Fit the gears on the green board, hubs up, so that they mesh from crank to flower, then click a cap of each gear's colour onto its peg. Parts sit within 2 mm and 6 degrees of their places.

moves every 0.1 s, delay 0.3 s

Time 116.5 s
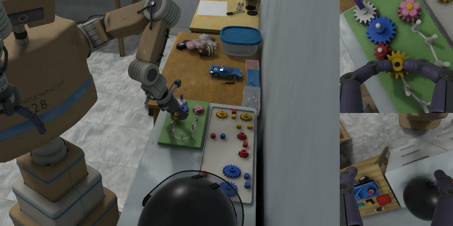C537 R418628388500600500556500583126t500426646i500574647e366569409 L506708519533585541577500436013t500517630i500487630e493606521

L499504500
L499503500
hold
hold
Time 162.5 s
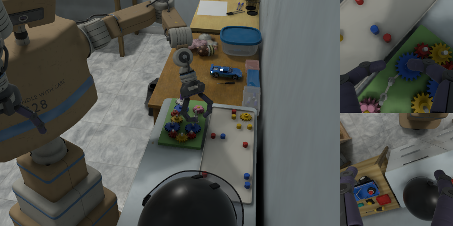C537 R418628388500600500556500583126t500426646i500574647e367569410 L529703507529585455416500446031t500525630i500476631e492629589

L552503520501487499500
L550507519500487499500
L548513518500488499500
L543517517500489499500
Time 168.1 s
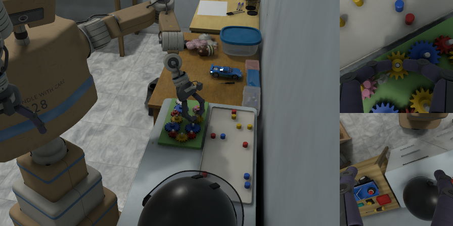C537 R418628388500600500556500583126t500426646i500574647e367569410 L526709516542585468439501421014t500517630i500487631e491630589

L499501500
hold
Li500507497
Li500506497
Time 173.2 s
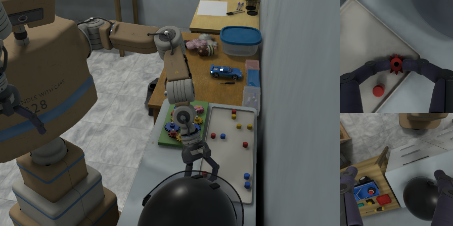C537 R417628388500600500556500583126t500426646i500574647e366569410 L526714436528585455415500447015t500517629i500485631e499633518

L499497502
L499487507500497500500
L499476514499492500500t500495498i500511494
L498467526499483500500t500497499i500506497
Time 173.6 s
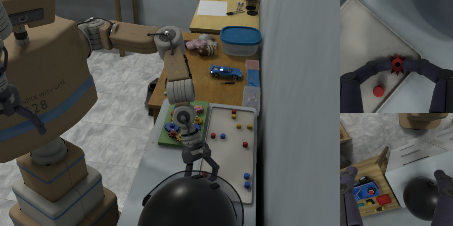C537 R418628388500600500556500583126t500426646i500574647e366569410 L526714437528585455415500448014t500516629i500486631e499632518

L498465538500476500500t500498499
L499472546501471500500t500497499i500507497e500477513
L499484550501468500500t500495498i500508496e499483508
L499493552501467500500i500509495e497485503
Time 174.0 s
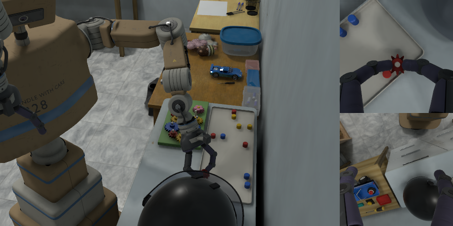C537 R418628388500600500556500583126t500426646i500574647e366569410 L526704444535585460425500434013t500517629i500487630e500627523

L499497551500466500500t500494497i500510495e494481498
L498499551501466500500t500493497i500511494e491478493
L498498552501466500500e488474491
L499499552501467500500t500492497i500512494e489479492
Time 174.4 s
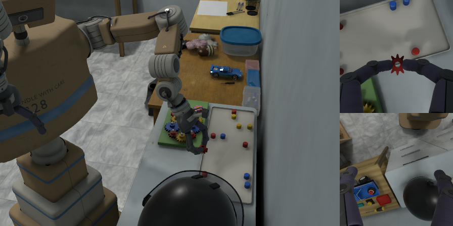C537 R418628388500600500556500583126t500426646i500574647e366569410 L526699468550585481466499406013t500517629i500487630e499617528

L499499553501466500500e491483495
L499500554501465500500e495491498
L499501552501466500500e497493501
L498504552501467501500e501498506
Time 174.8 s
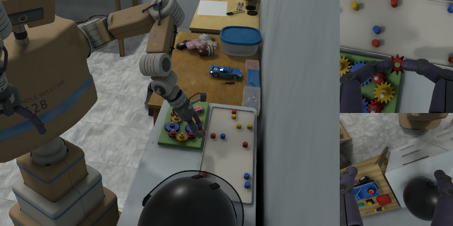C537 R417628388500600500556500583126t500426646i500574647e366569409 L526699487553585503508499400012t500516629i500487631e496609527

L498504552501467500500e502499507
L498505549501468500500t500494497i500511494e502499508
L498504543501472500500i500512493e504502511
L499502532501479500500t500493496i500513493e504503510
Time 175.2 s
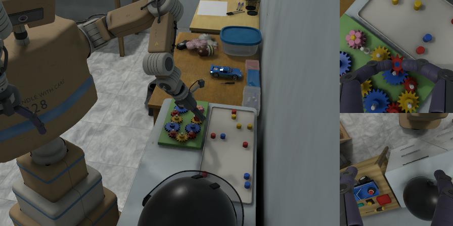C537 R418628388500600500556500583126t500426646i500574647e366569409 L525701512543585530558500418012t500516629i500487631e495606530

L499501521500487500500t500495497i500509495
L499500510500494500500t500497499i500506497
hold
hold
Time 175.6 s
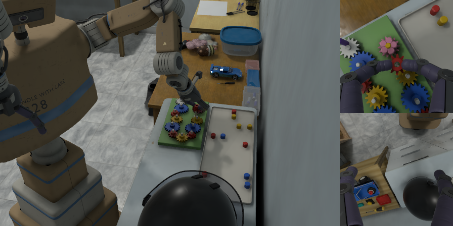C537 R418628388500600500556500583126t500426646i500574647e366569409 L525702526532585542580500440012t500516629i500487631e497606534

hold
hold
L499498500
L498498499
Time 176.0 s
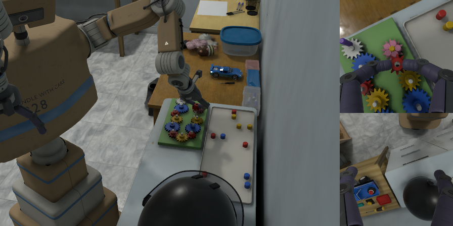C537 R418628388500600500556500583126t500426646i500574647e366569410 L525702527531585543581500441013t500516630i500487631e497606535

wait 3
L499499500500499500500
L498501499500498500500
L497502499500498500500
L498503499500498500500
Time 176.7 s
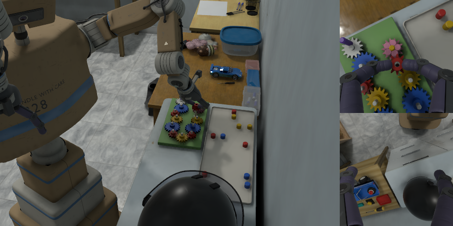C537 R418628388500600500556500583126t500426646i500574647e366569410 L524702527531585543581500441013t500516630i500487631e497606534

L499504500500498500500
L499505501500498500500
L499505501
L499504500
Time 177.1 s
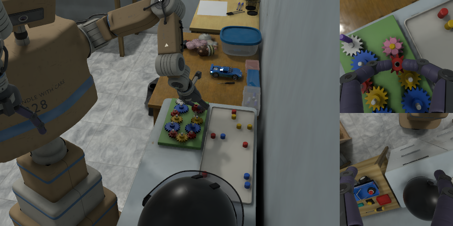C537 R418628388500600500556500583126t500426646i500574647e366569410 L524703526530585544583500443013t500516630i500487631e497607533

L498504500
L498505500
L499505501
L499504501
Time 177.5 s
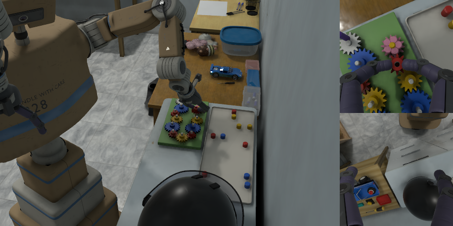C537 R418628388500600500556500583126t500426646i500574647e366569410 L524706526529585545584500445013t500516630i500487631e498610532

L499504501
L499504500
L499504500
L499503500
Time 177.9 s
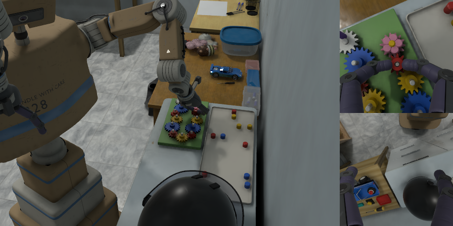C537 R418628388500600500556500583126t500426646i500574647e366569409 L524709526529585544583500445013t500516630i500487631e498611531

L499502501
hold
hold
L499498500t500496498i500506498
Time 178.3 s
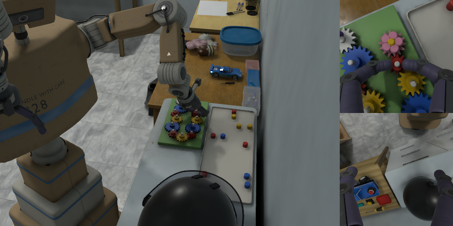C537 R418628388500600500556500583126t500426646i500574647e366569409 L524711526529585545584500445013t500516630i500487631e499613531

Lt500498499i500503499
Lt500501500i500499500
L499498501t500503500i500498500
L499496501t500505500i500496499
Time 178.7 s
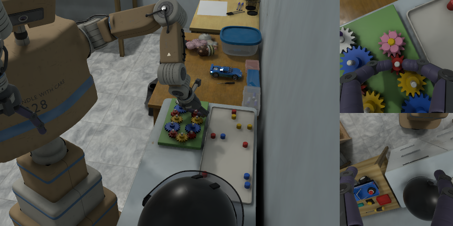C537 R418628388500600500556500583126t500426646i500574647e366569409 L524711526529585544584500445013t500516630i500487631e499613531

L499493500t500509501i500490499
L502481496t500505500i500491499
L506470492i500494500
L510466486i500498500
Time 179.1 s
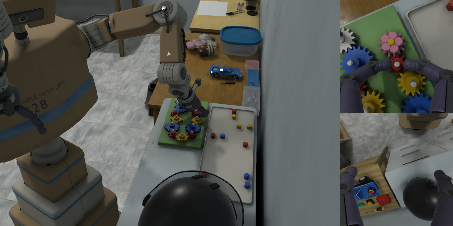C537 R418628388500600500556500583126t500426646i500574647e366569410 L524710526529585544583500445021t500521630i500484631e498612531

L513471481
L512482483
L509493489
L504499495
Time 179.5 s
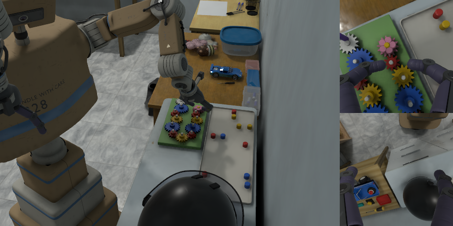C537 R417628388500600500556500583126t500426646i500574647e366569410 L528699522529585544583500445032t500525630i500476631e495606529

hold
hold
hold
Lt500501502i500498502
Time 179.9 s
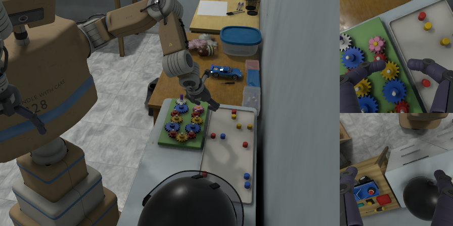C537 R418628388500600500556500583126t500426646i500574647e366569410 L531697517529585544584501445032t500525630i500476631e495606526

Lt500511510i500488510
Lt500528517i500470517
Lt500538514i500462514
Lt500534506i500468506
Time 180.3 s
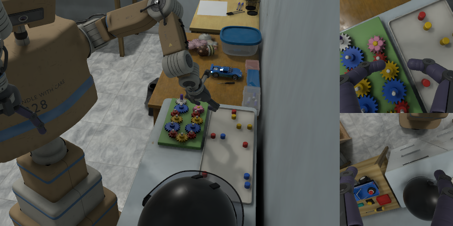C537 R418628388500600500556500583126t500426646i500574647e366569410 L531697517529585544583500445039t500528634i500473634e495606526

Lt500521499i500479499
Lt500511498i500489498
hold
hold
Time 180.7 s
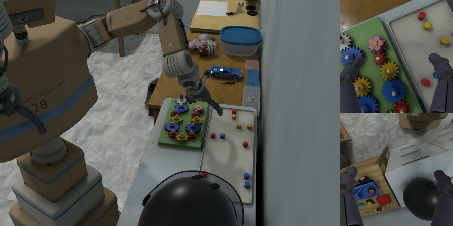C537 R418628388500600500556500583126t500426646i500574647e366569410 L531697517529585544583500445117t500568648i500434648e495606526

L500498500500501500500t500491500i500510500
L501498498500503500500t500487500i500512500
L503497495500505500500i500512500
L504496492500507499500t500492499i500511499
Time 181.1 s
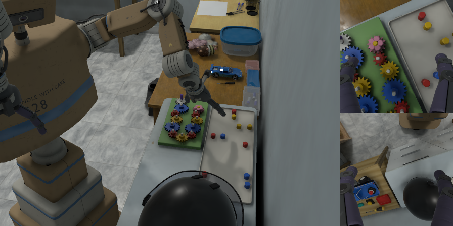C537 R418628388500600500556500583126t500426646i500574647e366569410 L531697517529585544583500445126t500572647i500429647e495606526

L505496491500508499500t500494500i500511500
L506497490500509500500t500494500i500512500
L507498490500510500500t500494500i500513500
L506498490500510500500t500493500i500512500
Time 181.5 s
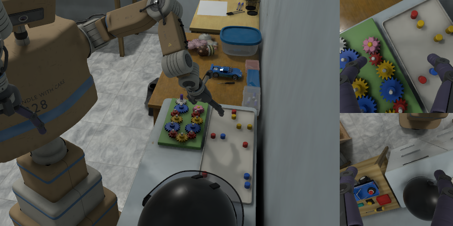C537 R418628388500600500556500583126t500426646i500574647e366569410 L533696515533585542579500438099t500560646i500444646e494606526

L506499490500509500500t500492500i500512500
L506499489499509500500t500492500i500512500
L506499490499510500500t500492500i500512500
L506498490500510500500t500492500i500512500
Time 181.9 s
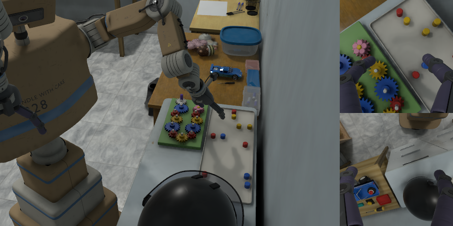C537 R418628388500600500556500583126t500426646i500574647e366569410 L537695509539585537568501427074t500550646i500460647e493605524

L506500490500509499500t500492500i500510500
L506503490500509499500t500489500i500505500
L506508490500510500500t500488500i500504500e505510499
L506512490499510500500t500488500i500502500e506513499
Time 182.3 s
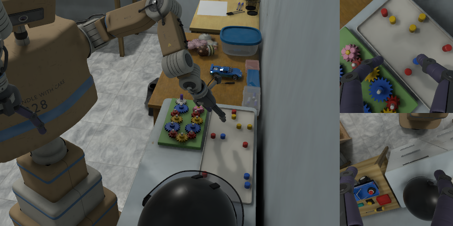C537 R418628388500600500556500583126t500426646i500574647e366569410 L540696505543585531558500418049t500540646i500474647e493605524

L507515490499509500500t500498499i500504499e507516500
L507516491500509500500t500495498i500510497e508520500
L506516491500509500500t500497499i500502499e508520502
L505514492499508499500t500492499i500507498e507518502
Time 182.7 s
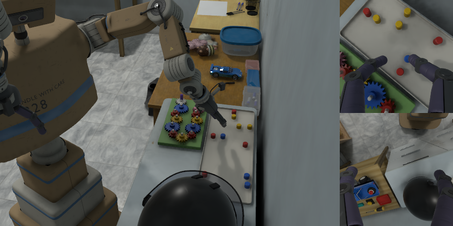C537 R418628388500600500556500583126t500426646i500574647e366569409 L543701500547585524546500411033t500527646i500478646e495610524

L503510494499506499500t500489497i500511496e506515502
L501506496500504500500t500501501i500497501e503509501
L500502499500502500500t500504502i500491503e502507500
Le501504500
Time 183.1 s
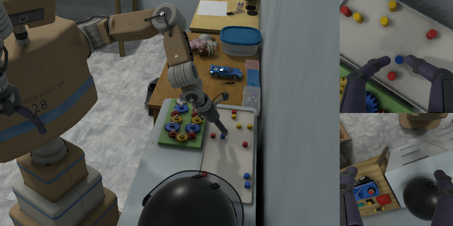C537 R418628388500600500557500583126t500426646i500574647e366569410 L546707496550585519536500407021t500522645i500484644e498616524

Lt500501501
hold
L499500501t500495500i500504500
L499505501t500495500
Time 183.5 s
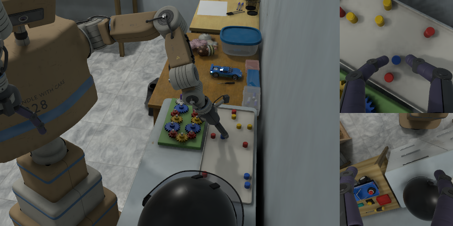C537 R418628388500600500556500583126t500426646i500574647e366569410 L546708496550585518534500406028t500523646i500478646e499618525

L499509501t500495500i500505500
L499508500t500495500i500505500e503512501
L499504500t500495500i500505500e503511502
L499501501t500495500i500505500
Lt500497499i500504499
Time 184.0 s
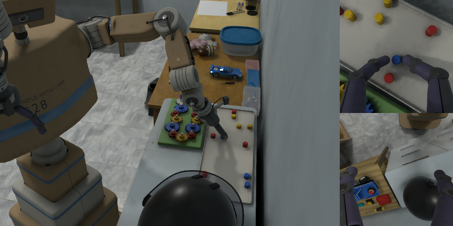C537 R418628388500600500556500583126t500426646i500574647e366569410 L546710496550585518534500406019t500518646i500482646e499620525

Lt500494497i500510496
Lt500491495i500515493
hold
L498497501t500490496i500515494
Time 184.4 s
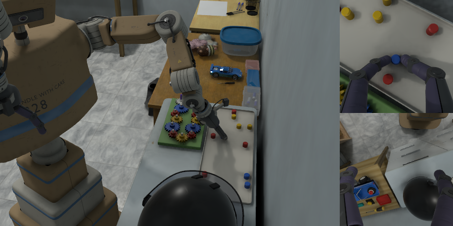C537 R417628388500600500556500583126t500426646i500574647e366569410 L546712496550585518534500406014t500515646i500484647e500622526

L494488506500499500500i500514495
L489478512499497500500e499483510
L479469523499494500500e497473516
L470468532500492500500e495469520
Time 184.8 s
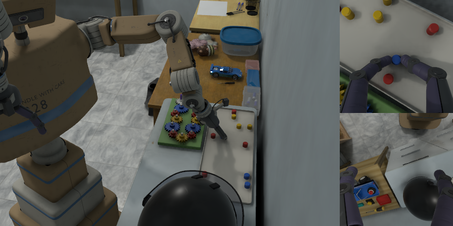C537 R418628388500600500556500583126t500426646i500574647e366569410 L546711496550585518534500406013t500515646i500486646e500622526

L463477540501490500500e493471519
L461488543501489501500e492475515
L459496545501488501500e493480513
L459499544500488501500e495487512
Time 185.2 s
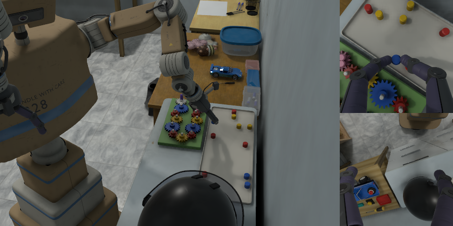C537 R417628388500600500556500583126t500426646i500574647e366569409 L534699509549585522543499410013t500515646i500485646e498609535

L460502542501488501500e494488507
L465504538501489501500e496492504
L474504528501492500500e499497502
L483503517500495500500e501501501
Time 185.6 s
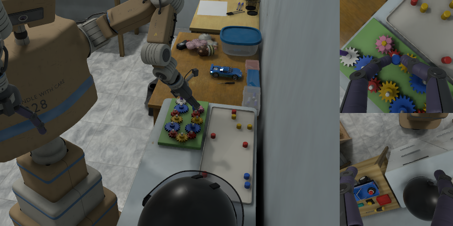C537 R418628388500600500556500583126t500426646i500574647e366569409 L517699527544585530557499418013t500515646i500485646e495601541

L492501508
L497499503501499501500
hold
hold
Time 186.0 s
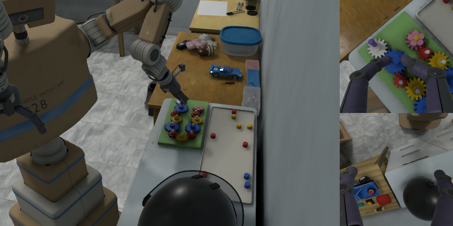C537 R418628388500600500557500583126t500426646i500574647e367569410 L510701535542585533563499423013t500515646i500485646e495601542

hold
L498500499
L498502498
L498503499
L498504500
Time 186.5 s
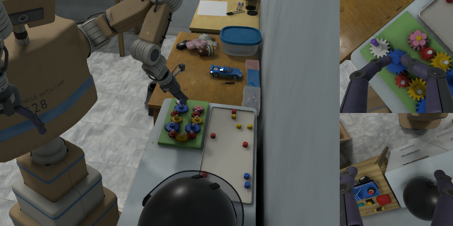C537 R418628388500600500556500583126t500426646i500574647e366569409 L510701535541585534564500423013t500515646i500485646e495601541

L499504500
L499505500
L499505500
L499503500
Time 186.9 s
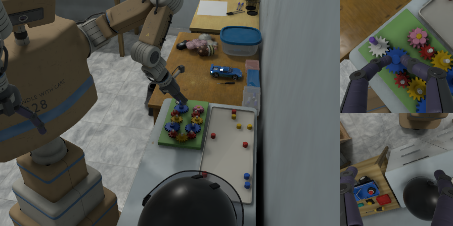C537 R418628388500600500556500583126t500426646i500574647e366569409 L509703535541585534564500423013t500515646i500485646e496602540

L499501500
hold
hold
L499499500t500495498i500509497
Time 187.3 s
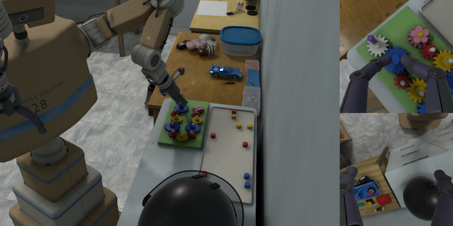C537 R417628388500600500556500583126t500426646i500574647e366569409 L509704535541585534564500423013t500514645i500485646e496604539

L499498500t500499500i500501500
L499498500t500502500i500498500
Lt500504500i500496500
L498497501t500507500i500494500
L499495500t500506500i500494500
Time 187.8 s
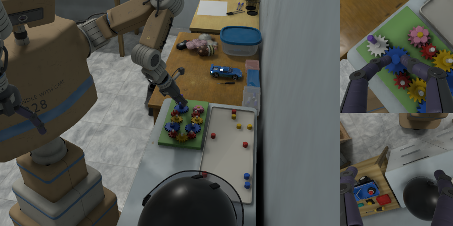C537 R418628388500600500556500583126t500426646i500574647e367569409 L509704535541585534564500423015t500515646i500484647e496603539

L500489499i500497500
L502484496500501500500
L508481488500504500500
L516483477500508500500
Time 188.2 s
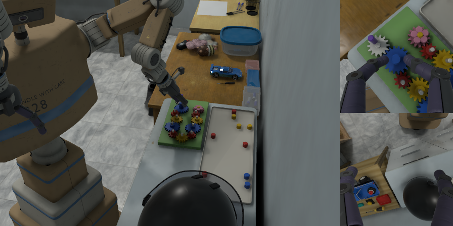C537 R418628388500600500556500583126t500426646i500574647e366569409 L509703535541585534564500423026t500521646i500479647e496603540

L524488466500511500500
L529496458500513500500e499502483
L533504453500515499500e501508477
L534510453499515499500e504515476
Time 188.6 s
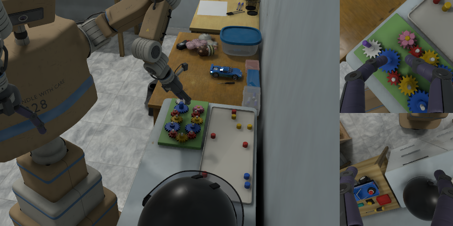C537 R417628388500600500556500583126t500426646i500574647e366569409 L513697529543585531559500419028t500522646i500478647e494599541

L531519456499515499500e510527480
L528526461499514499500e511533481
L521524471499510499500e510532487
L513515482499506499500e507523493
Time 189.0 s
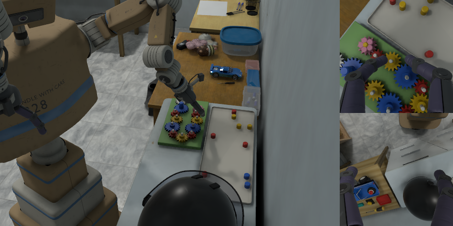C537 R418628388500600500556500583126t500426646i500574647e366569409 L529699508548585521540500408028t500523646i500478647e495605531

L505507492e505515498
Le502506500
hold
hold
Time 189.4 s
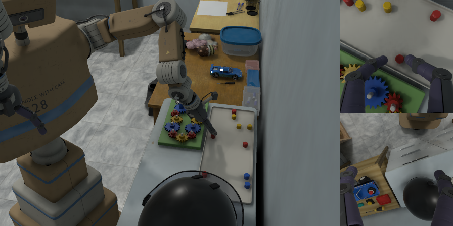C537 R418628388500600500556500583126t500426646i500574647e366569409 L537708497550585515528500404028t500523646i500478647e498614527

L499505501500501500500t500496500i500505500
L500511501
L500510501t500496500i500505500
L499505500500501499500t500496500i500505500
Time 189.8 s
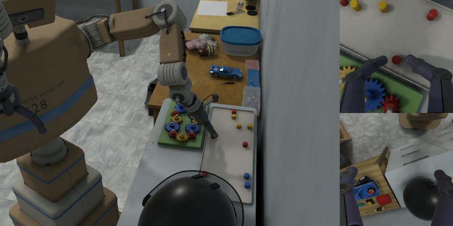C537 R418628388500600500556500583126t500426646i500574647e366569410 L537708497551585514528500404028t500522646i500478647e498615527

Lt500496500i500505500
Lt500496500i500505500
L499499501t500499500i500504499
L499499501t500496498i500509496
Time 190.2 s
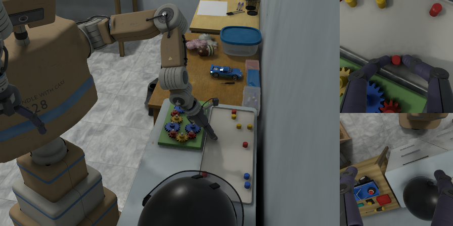C537 R418628388500600500556500583126t500426646i500574647e366569410 L537712497551585514526500404017t500517646i500484647e499617527

Lt500492496i500514493
L498496502500499500500t500491496i500514494
L493487506500497500500t500490496
L486478512500495500500
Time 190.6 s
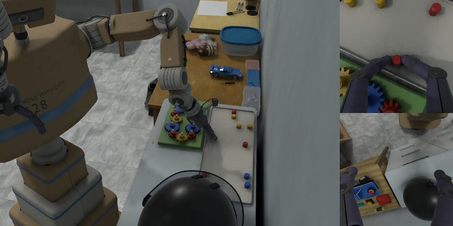C537 R418628388500600500556500583126t500426646i500574647e366569410 L537712497552585514526500404014t500516646i500486646e499617527

L474471522500491500500
L463469531500486500500e490469508
L456477539500483500500e485465502
L453489542501481501500e487475498
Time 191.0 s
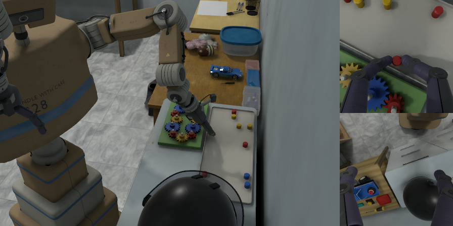C537 R418628388500600500556500583126t500426646i500574647e366569410 L534706500551585516531499405013t500516645i500487646e498612530

L452498542501481501500e491486497
L457502539501483501500e491490493
L469504529501487501500e493493493
L480503518501491501500
